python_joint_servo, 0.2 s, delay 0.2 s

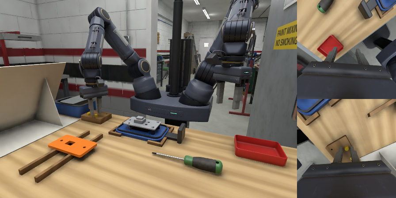R joints 18 29 21 110 -40 51 -37, 428 -234 931, 0 0 -100, 91 -42 0, 24. L joints 1 7 -5 111 -23 60 -41, 381 297 1031, 2 1 -100, -72 -69 -3, 60. Torso joints 539. Base. Camera 982 274 1198, -88 -39 -28, -41 91 1
right.servo_j([0.310, 0.499, 0.361, 1.920, -0.698, 0.881, -0.642])
right.gripper.move(0.024)
left.servo_j([0.023, 0.124, -0.081, 1.945, -0.405, 1.046, -0.717])
left.gripper.move(0.060)
torso.move(0.539)
base.move(0.000, 0.000, 0.000)

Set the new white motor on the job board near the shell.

right.servo_j([0.331, 0.297, 0.406, 1.927, -0.551, 1.031, -0.680])
right.gripper.move(0.052)
left.servo_j([0.011, 0.336, -0.154, 1.699, -0.473, 0.952, -0.330])
left.gripper.move(0.065)
